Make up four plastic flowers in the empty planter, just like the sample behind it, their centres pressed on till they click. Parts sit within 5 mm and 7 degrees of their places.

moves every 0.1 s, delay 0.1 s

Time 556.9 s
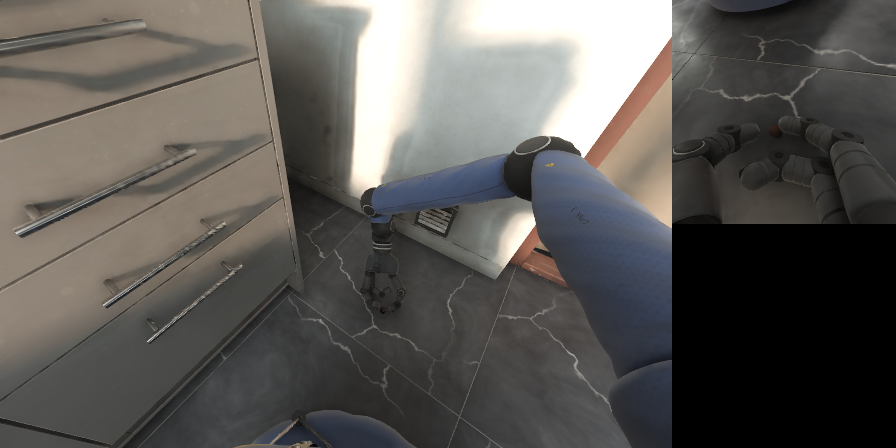C546 R536709363496576435409524534010t500457672i515503669m485475619e596571356 E510545

R502487501513496501500
R503487501515495501500e528478493
R503485502516495502500e528476493
R502485502517494502500
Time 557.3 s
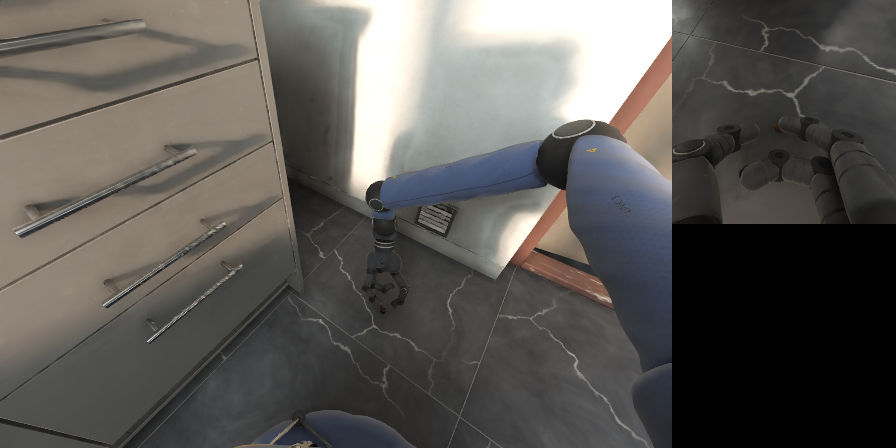C546 R537704364499587451406517531010t500457672i515503669m485475619e607561353 E510545

R503485502518495502500
R503486502518495501500
R503486502517495501500
R503486501517494502500
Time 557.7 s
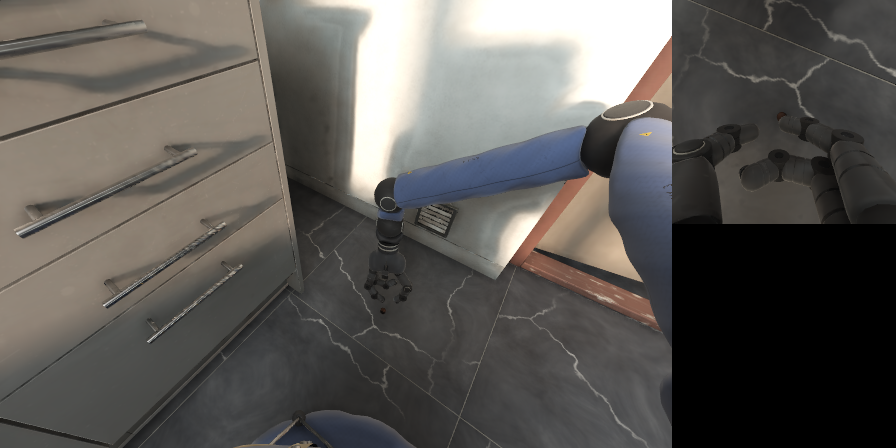C546 R538699365501597475404508526010t500457672i515503669m485475619e618553348 E510545

R503486501516494502500
R503488501515495501500e517487491
R502490501512496501500e512491493
R502493500509497501500e508493495
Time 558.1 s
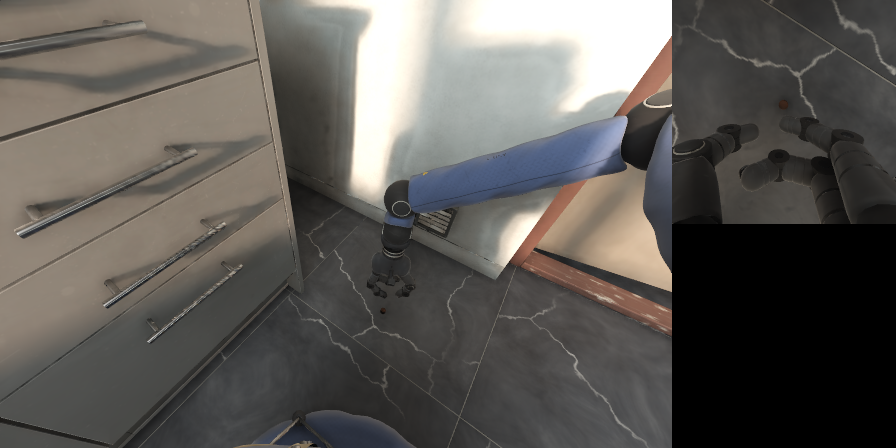C546 R539695367500600496402501520010t500457672i515503669m485475619e625547344 E510545

R501496500e505498497
Re502500499
hold
hold
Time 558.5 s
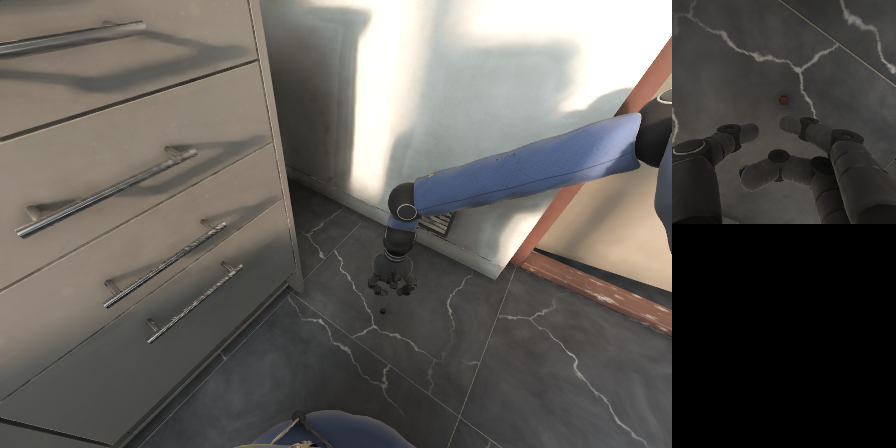C546 R539694367500600500402500519010t500457672i515503669m485475619e626546344 E510545

R500499500
hold
Rt500512489i500522493m500532533
Rt500506489i500528495m500559543
Rt500498499i500536508m500555547
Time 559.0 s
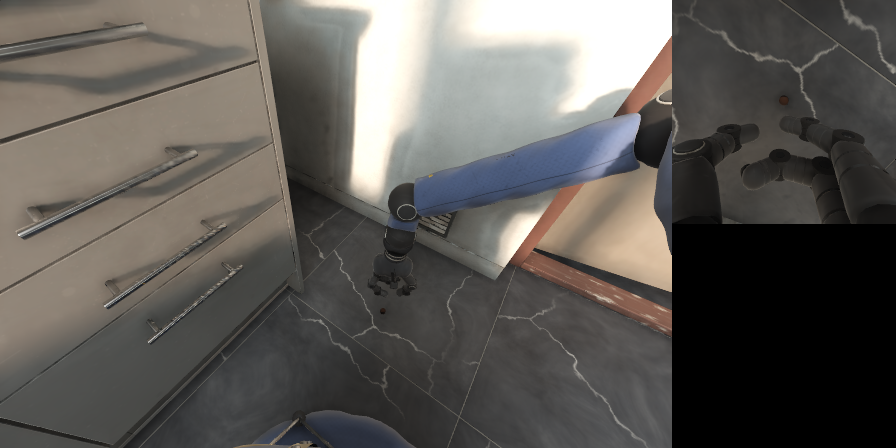C546 R539694367500600500402500519014t500464666i515512665m485487637e626546344 E510545

Rt500480513i500530513m500546529
Rt500477513i500531511m500541516
Rt500475507i500528504m500537506
Rt500475502i500531502m500529502
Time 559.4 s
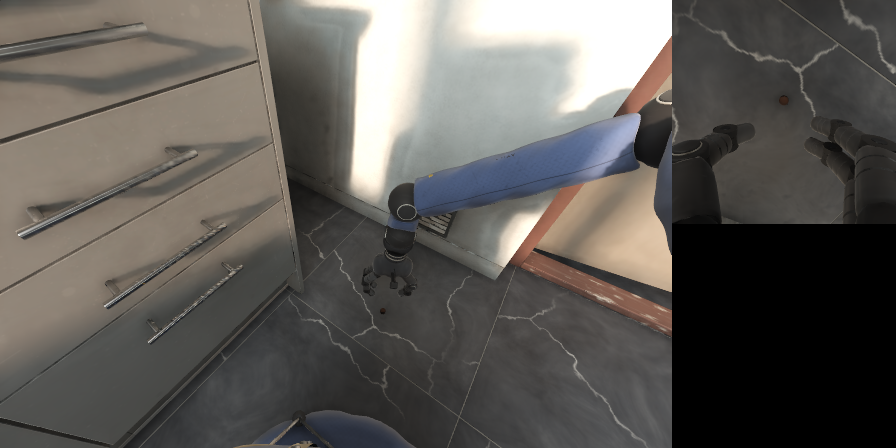C546 R539694367500600500402500519086t500444676i515553678m485551678e626546344 E510545

Rt500473500i500525501m500527500
Rt500475499i500524499m500522500
Rt500486500
Rt500495500m500508500
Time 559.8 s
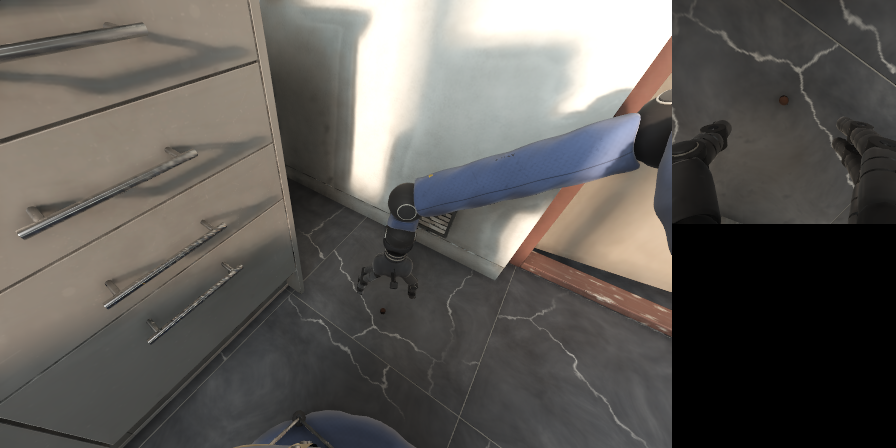C546 R539694367500600500402500519152t500411677i515586678m485586678e626546344 E510545

Rt500499500i500502500m500503500
Rt500508500i500490501m500491500
Rt500511500i500487501m500488500
Rt500510499i500488500m500490499
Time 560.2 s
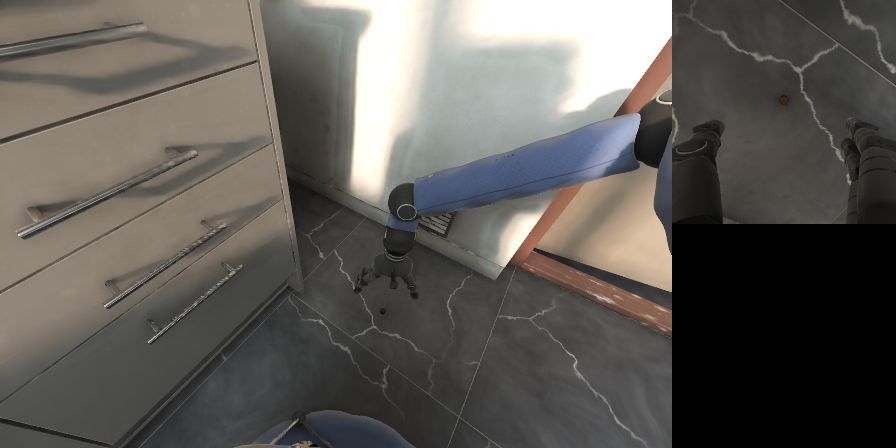C546 R539694367500600500402500519149t500413678i515585679m485584679e626546344 E510545

Rt500508499i500490499m500490499
Rt500507499i500490499m500489499
Rt500507500i500489500m500488500
Rt500507500i500488500m500488500
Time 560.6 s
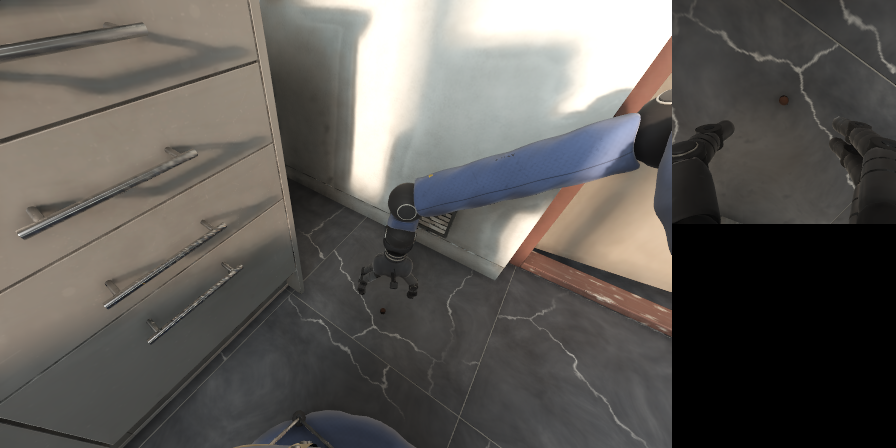C546 R539694367500600500402500519123t500425677i515570678m485570678e626546344 E510545

Rt500507500i500488500m500487500
Rt500508500i500488500m500488500
Rt500508500i500488500m500488500
Rt500509500i500488498m500488497
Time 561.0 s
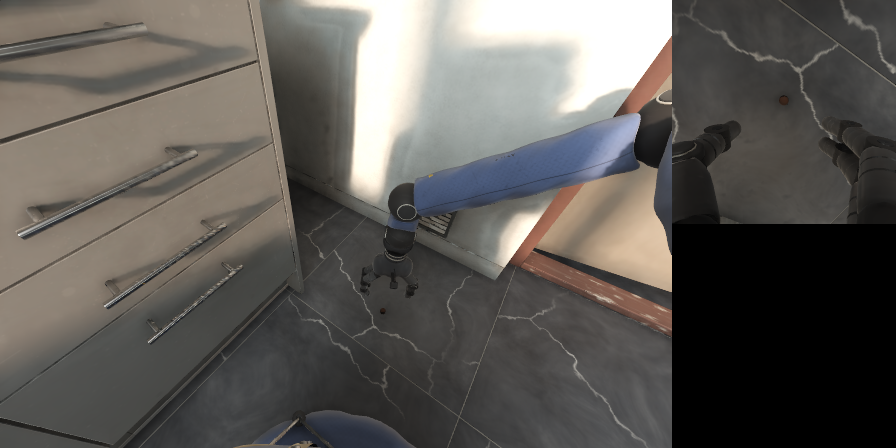C546 R539694367500600500402500519099t500434677i515556678m485555678e626546344 E510545

Rt500509500i500488493m500488493
Rt500510500i500488488m500487487
Rt500510500i500487485m500487486
Rt500510499i500489489m500489490
